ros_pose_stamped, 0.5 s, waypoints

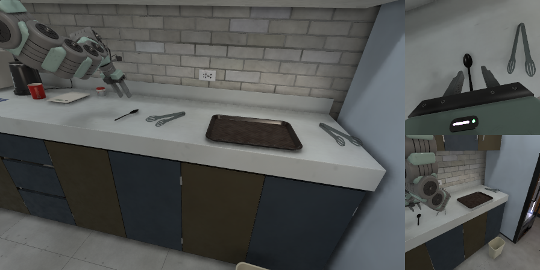R 622 8 127, 40 -17 -90, -20 -98 10, 50. Base. Camera -315 -620 438, 87 17 -46, 21 -98 4
pose: {position: {x: 0.6219, y: 0.0078, z: 0.1271}, orientation: {x: 0.971, y: -0.087, z: 0.210, w: 0.069}}
gripper: {position: 0.0501}
base: {forward: 0.0000, left: 0.0000, turn_left: 0.000}

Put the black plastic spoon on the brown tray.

pose: {position: {x: 0.6441, y: 0.0473, z: 0.1231}, orientation: {x: 0.967, y: -0.128, z: 0.217, w: 0.030}}
